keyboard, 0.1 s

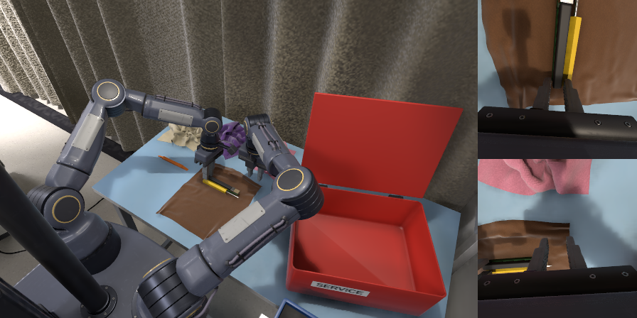R 57 805 702, 0 100 0, 85 0 -53, 27. L -113 838 737, -11 98 -17, -52 -21 -83, 20. Base. Camera 868, 0 72 70, 100 0 0

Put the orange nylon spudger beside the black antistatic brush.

L> r2
